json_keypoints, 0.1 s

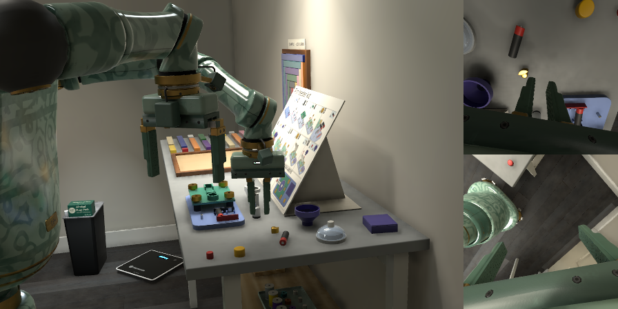R 444 -173 216, 0 -1 -100, 89 -46 0, 110. L 569 92 58, 0 0 -100, -100 8 0, 19. Base. Camera 532 -935 414, -2 97 -22, 100 0 -5
{"right": {"points": [444.6, -172.1, 336.4, 386.6, -143.1, 216.3, 502.4, -202.3, 216.4]}, "left": {"points": [569.3, 92.2, 177.8, 549.7, 93.8, 57.9, 588.1, 90.6, 57.8]}, "base": [0.0, 0.0, 0.000]}

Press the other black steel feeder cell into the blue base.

{"right": {"points": [444.6, -172.2, 336.2, 386.6, -143.2, 216.2, 502.3, -202.4, 216.2]}, "left": {"points": [602.2, 65.7, 175.4, 584.0, 68.8, 55.3, 621.9, 62.0, 55.5]}}
